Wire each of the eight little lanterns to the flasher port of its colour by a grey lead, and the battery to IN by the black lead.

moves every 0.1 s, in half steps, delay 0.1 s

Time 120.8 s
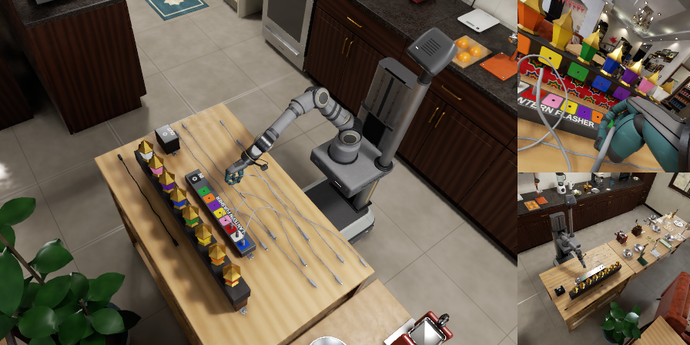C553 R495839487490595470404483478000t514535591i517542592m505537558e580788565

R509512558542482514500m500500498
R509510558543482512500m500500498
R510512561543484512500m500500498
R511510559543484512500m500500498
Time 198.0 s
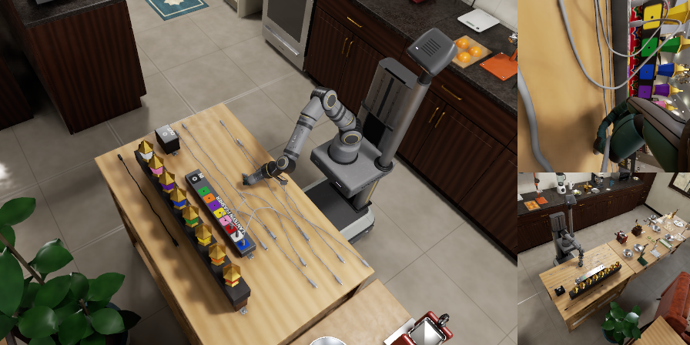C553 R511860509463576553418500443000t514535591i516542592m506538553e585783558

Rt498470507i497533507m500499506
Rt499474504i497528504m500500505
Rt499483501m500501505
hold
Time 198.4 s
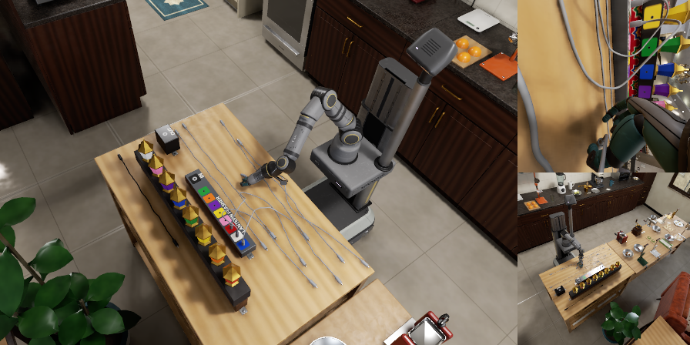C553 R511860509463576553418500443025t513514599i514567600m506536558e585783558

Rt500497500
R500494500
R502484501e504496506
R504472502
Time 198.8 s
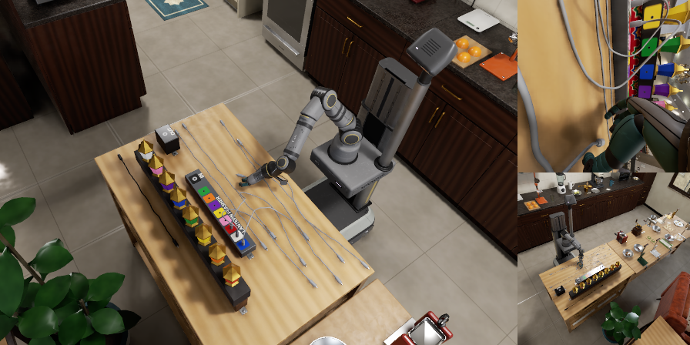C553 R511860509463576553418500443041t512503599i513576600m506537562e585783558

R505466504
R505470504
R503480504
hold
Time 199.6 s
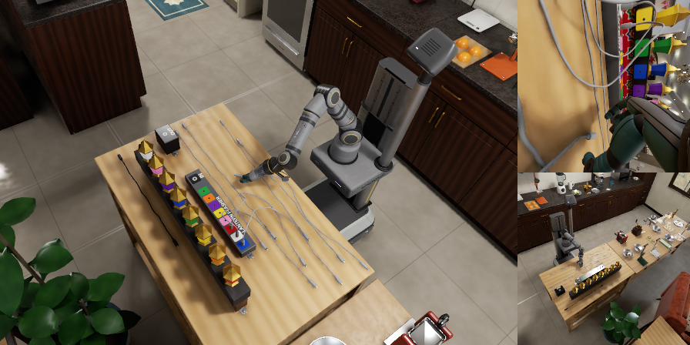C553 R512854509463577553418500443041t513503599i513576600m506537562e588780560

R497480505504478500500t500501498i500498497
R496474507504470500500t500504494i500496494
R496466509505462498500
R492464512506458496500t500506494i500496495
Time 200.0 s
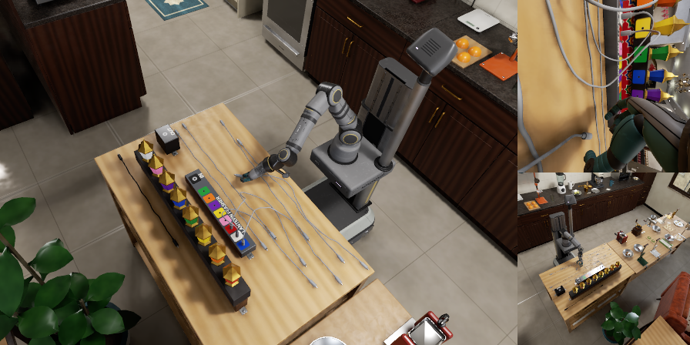C553 R511851510458576550425501434037t513505596i513573596m506537562e591778562

R492464512508456497500i500495498
R489464513508456497500t501505499i500495499e527488531
R490464511508456497500t501505500e519492538
R489468513506456496500t501505500i501495500
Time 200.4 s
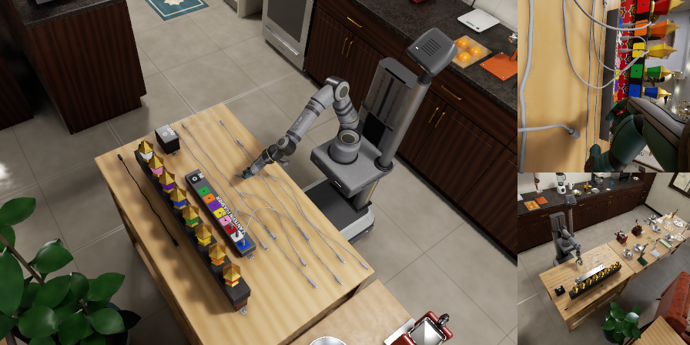C553 R510845511448575541443506418028t513511591i513567592m506537562e598775566

R487488514505456498500i500495500
R482512514505458498500t500503500i500495500
R478546514504466500500i500495500
R476566513504476500500
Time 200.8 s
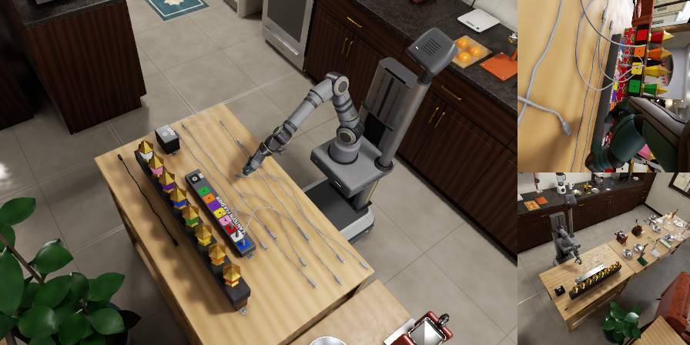C553 R508842513440574530466510407021t514516591i514562592m506537562e597776574

R480568508503486499500t500502500
R487554505503492499500t500503500i500499500
R492532503t500501499i500497499
R496516503500498500500t500503498i501495498m500500498
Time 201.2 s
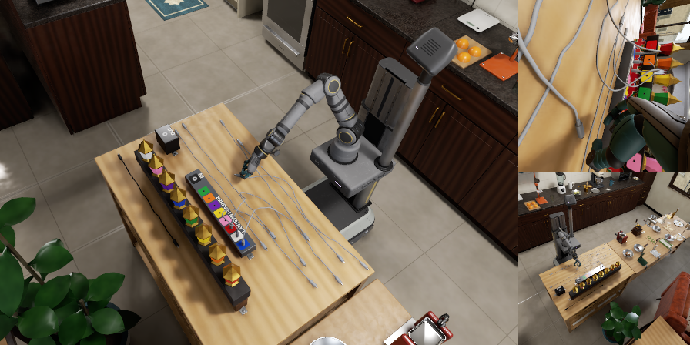C553 R504853514437574524477511403016t514519591i514558592m506537562e590780577

Rt500499500i500500499m499500500
Rt501501501i500502501
Rm500500501
hold
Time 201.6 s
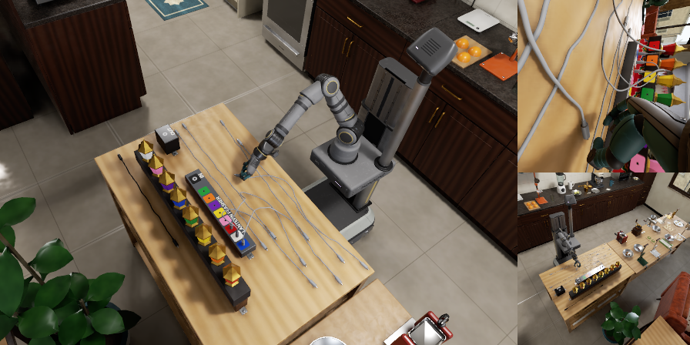C553 R504855515437574524477512403014t514520590i515556590m505537562e590781576

hold
R496508500
R493520501t500501500i500499500
R488532503
R488540503e483510485
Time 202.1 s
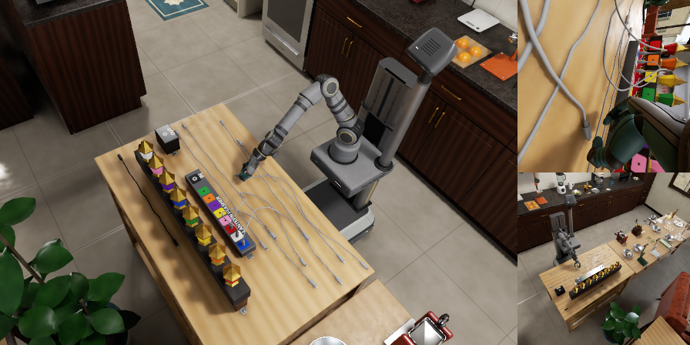C553 R503857515437574523478511403014t515521591i514557592m505537562e589781576

R490536502e484510488
R496530500e489506490
Re494502495
R500508500
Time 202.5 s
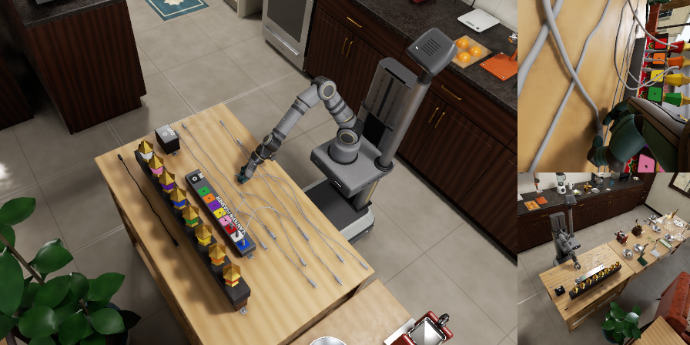C553 R502862515437574524477511403013t515522591i514557592m505537562e586783574

hold
hold
hold
Rt500505500i500495500
hold
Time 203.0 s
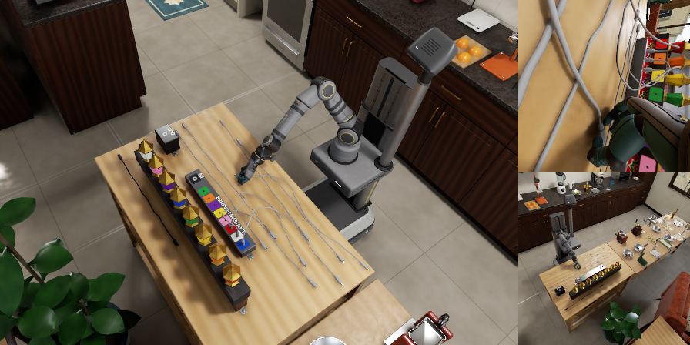C553 R502863515437574523477511403013t515522591i514557592m505537562e586783573

Ri501495500
Rt500502499i501495500
Ri501495500
Rt500502500i500495500
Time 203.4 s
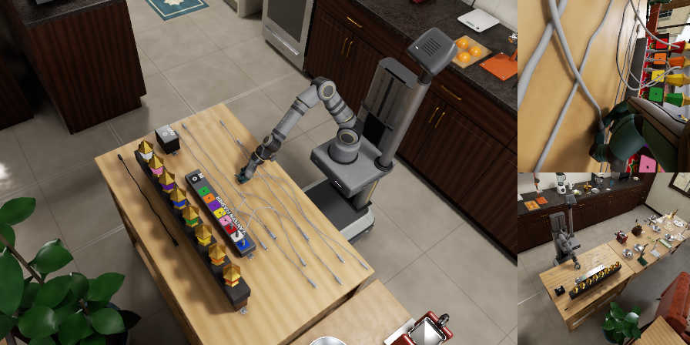C553 R502863515437574523477511403005t515526591i515551592m505537562e586783573

Rt500498500i500499500
Rt500502499i500497498m500500499
Rt501505497i501495497m500500497
Rt501503498i501497498
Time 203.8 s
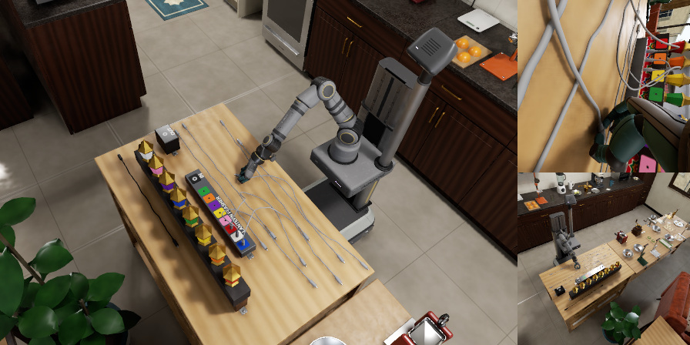C553 R502863515437574524477512403004t514526591i515548592m506537562e586783573

Rt501504499i501496499m500500497
Rt500504499m500500497
hold
Rm500500497
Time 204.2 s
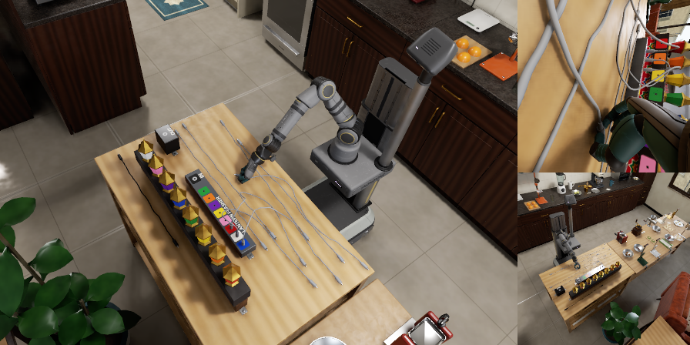C553 R502863515437574523477511403003t515527590i516548592m506537558e586783573

hold
hold
R499488502i500496498m500500498
R498472499498502499500
R498446495495506497500
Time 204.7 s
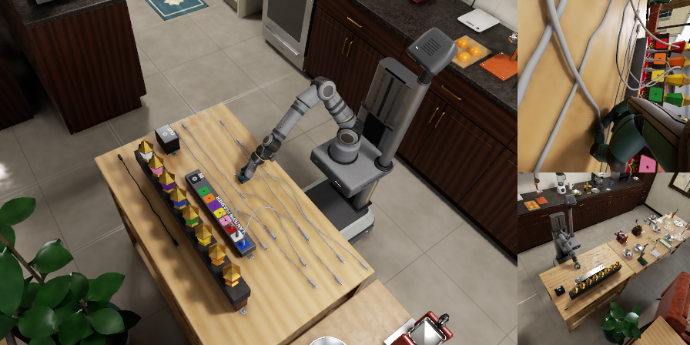C553 R502863515437574524477512403003t515527591i516548592m506537555e586783573

R497424488487510494500
R497398483483514489500
R494382479478518487500
R495374473472522484500e504506524
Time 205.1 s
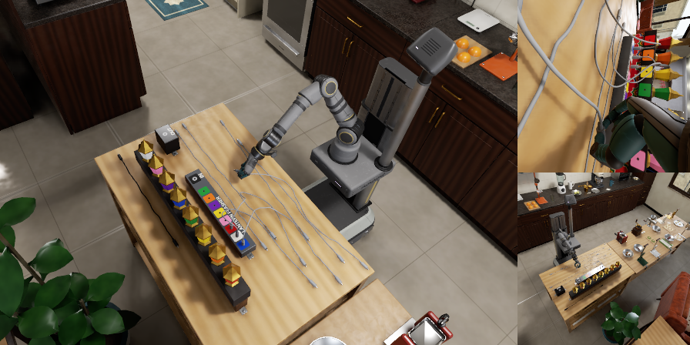C553 R501852514440577522473507404003t515527591i515548592m506537554e588782577

R493380468469524482500
R493402465467526482500t501506497i501495497m500501499
R492430463468526480500i501494497
R493460461468526480500t501507496i501493496
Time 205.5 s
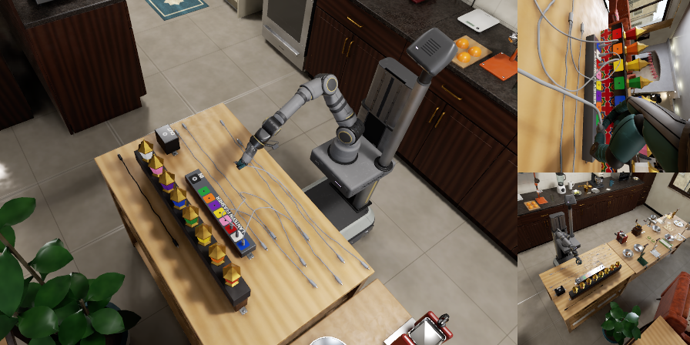C553 R501834509449585517462496408003t515527591i515548592m506537554e589783580

R493482461468526480500t501508496i502492496
R491498460467526482500t501509496i502492495
R490506462467526482500i502492496
R491508460467528482500t500505498i500495497m500500499
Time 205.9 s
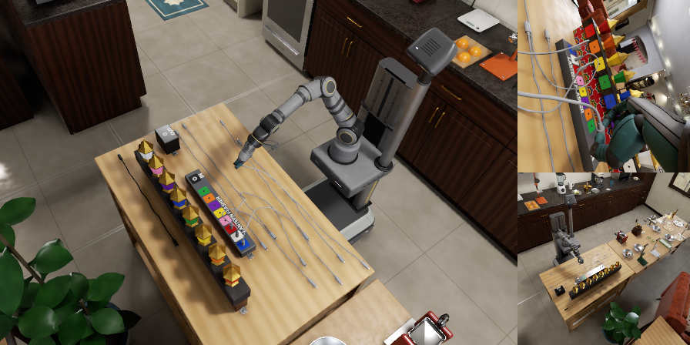C553 R500827502462592507447485416004t515527590i516548592m506538553e586783576

R492508461467528482500t500504498i499496498
R493508461467526482500
R492508461465526481500m500500501
R493510461466526479500i501496498
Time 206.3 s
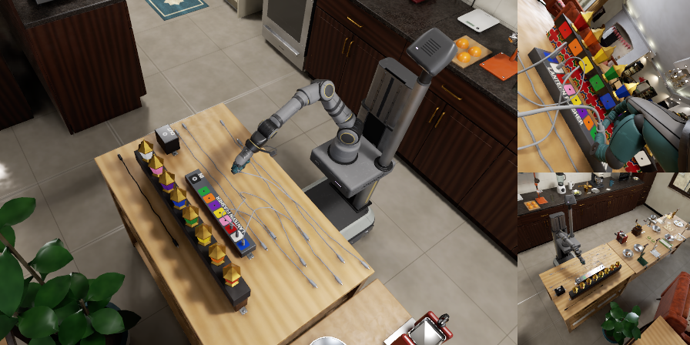C553 R499829494474596492431476432004t514526590i515548592m506538552e585784571

R493508461466526479500
R493508461468526480500
R493510461467526482500
R493510461467528482500
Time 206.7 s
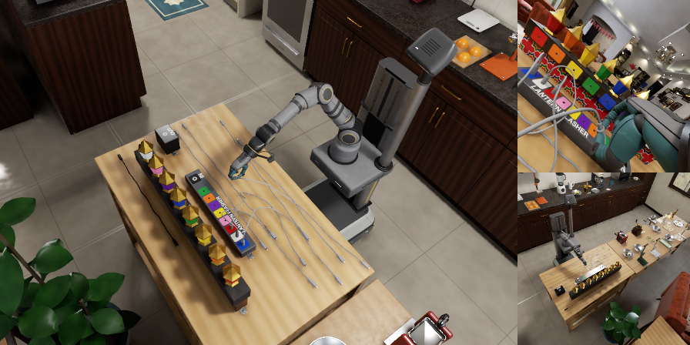C553 R498830487483596477419473449004t514526590i516548592m506538553e583785567

R493510461467528482500
R494510462467526482500
R494510462468526480500e493506474
R494510462468526480500e493506472
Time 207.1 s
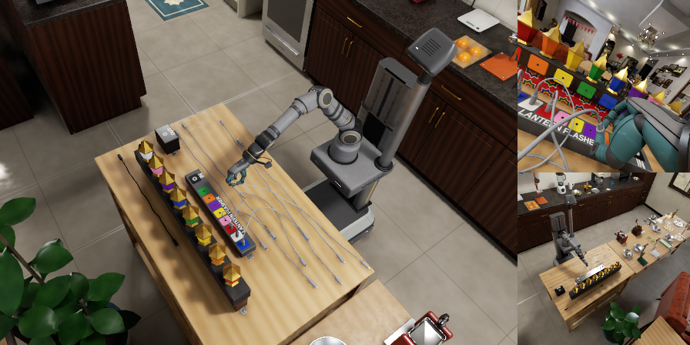C553 R497832480489591461409475468004t514526590i516548592m506538553e582785562

R494510462468526480500e495506469
R495510460467526482500e501504465
R495510460467528482500
R495510460465528481500
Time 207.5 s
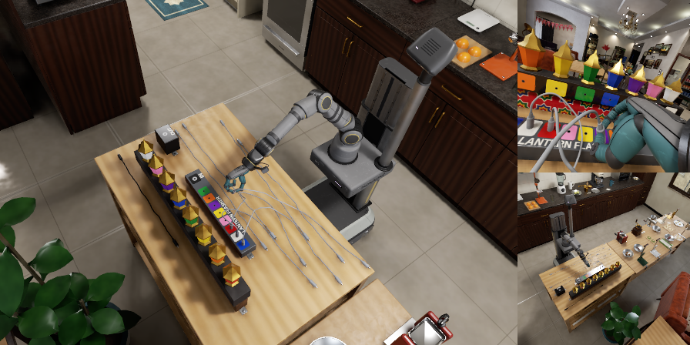C553 R496834473492583446403482486004t514526590i516548592m506538553e581786557

R493510459467526482500
R489520454469524482500
R483530449472522484500
R477538447478518487500
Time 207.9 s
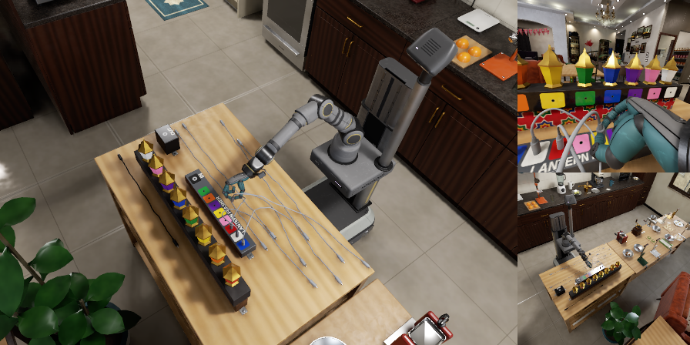C553 R495836465491572432400491504004t514526590i516548592m506538553e582787550

R474540449485514490500
R475538456492508494500
R479532465495504497500
R485522477
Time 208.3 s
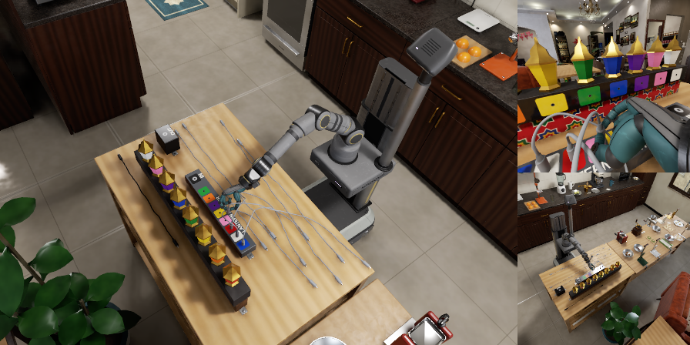C553 R491842456489566425401499514004t514526590i516548592m506538553e579794541

R490514488
R494506495
hold
hold
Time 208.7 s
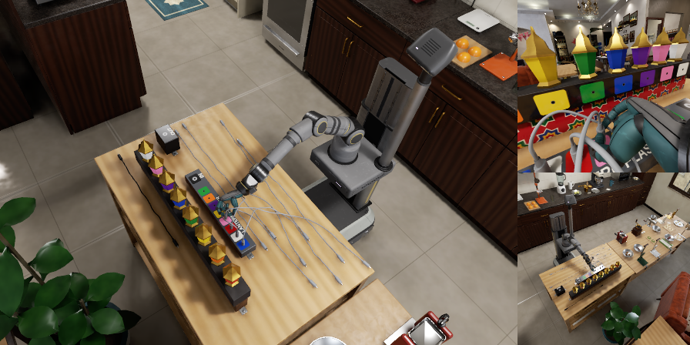C553 R489846453489565425401500514004t514526590i516548592m506538553e577799538

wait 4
R499498502
hold
hold
hold
R501504503502500496500
R501510503504500495500
R499514502
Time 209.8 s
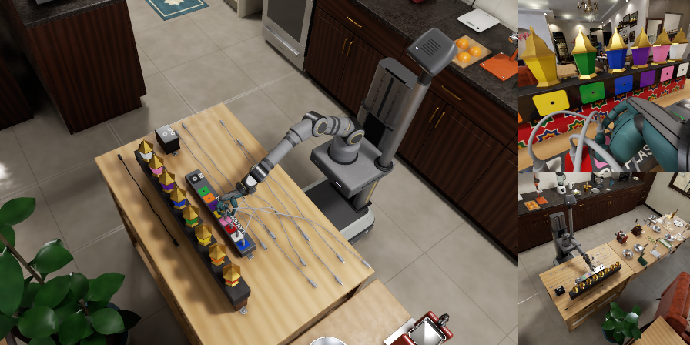C553 R489845453489565425401500514004t514526590i516548592m506538553e577799538

R500514500
R500510500
R500508500
hold
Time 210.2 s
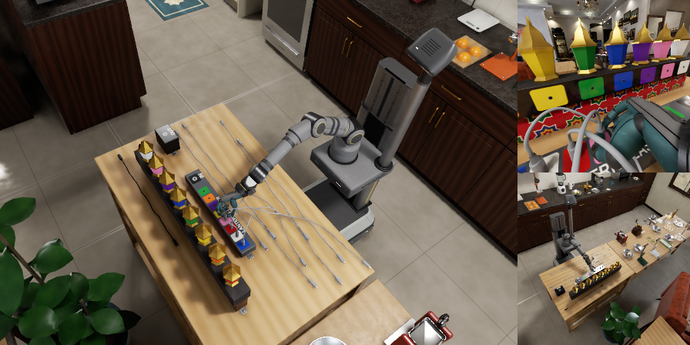C553 R489848453490566426401501514004t514526590i516548592m506538553e576800538

hold
hold
Rt501506498i501494497
Rt501512495i502489494m500499501
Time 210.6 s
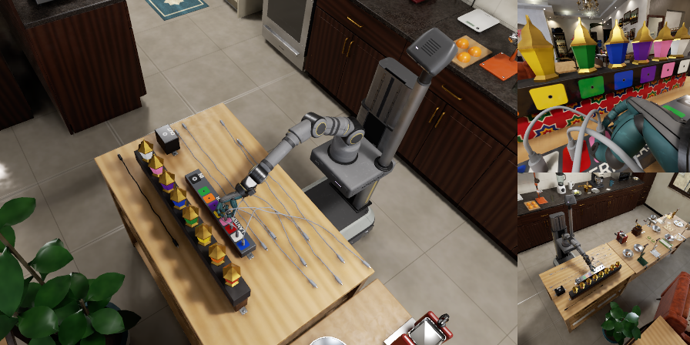C553 R489848453490566426401501514004t515526590i516548592m506538553e576800537

Rt502518490i503483488
Rt503523485i505479483
Rt504526483i506477481m500500499
Rt504528480i506475478m500501499
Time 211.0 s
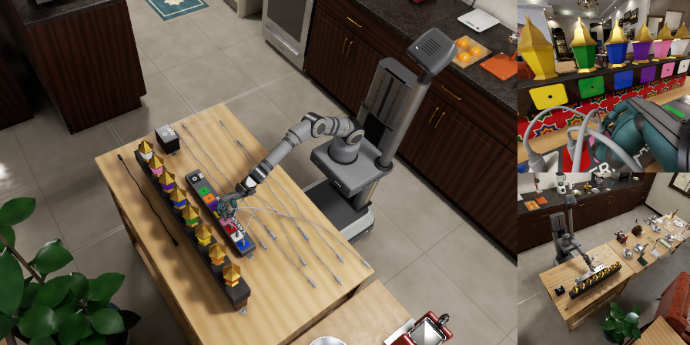C553 R489848453490566426401501514003t515527590i516548592m506537554e576800537

hold
Rt504529479i506474477
Ri507474476m500500499
hold
